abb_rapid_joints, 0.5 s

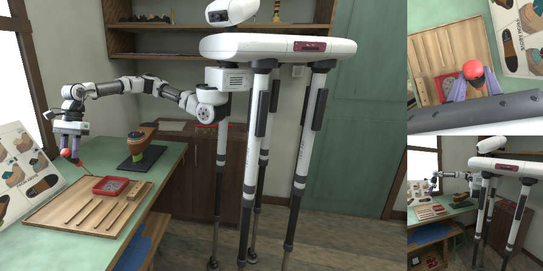R joints 56 103 -88 100 -71 70 -18, 787 22 166, 18 31 -93, 88 -48 1, 32. Torso joints 657. Base. Camera 567 874 521, -30 -89 -35, -95 31 2
MoveAbsJ [56.1,102.9,-88.0,99.8,-70.8,69.9,-18.5], vmax, fine, tool0;
g_MoveTo 32.5;
Set_torso [656.9];
Set_base [0.0,0.0,0.0];

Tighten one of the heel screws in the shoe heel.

MoveAbsJ [68.9,94.6,-83.6,106.5,-69.1,63.3,-26.4], vmax, fine, tool0;
g_MoveTo 0.5;
Set_base [0.1,0.0,0.0];
